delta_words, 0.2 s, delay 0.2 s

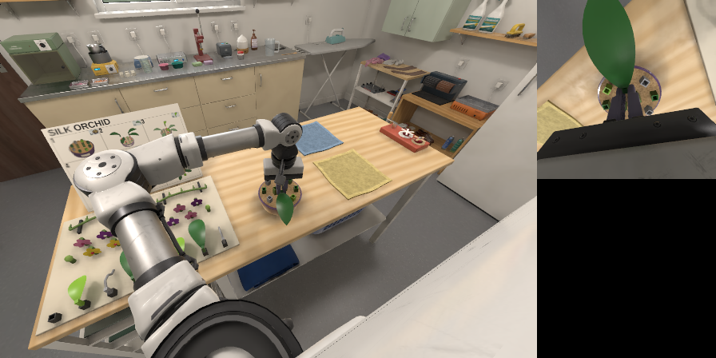R 42 487 422, 0 100 -1, -100 0 -7, 7. Base. Camera 606, 0 72 70, 100 0 0

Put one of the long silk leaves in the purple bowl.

R right 3 down 5 away 2 tipright 1 close 7 B500500500
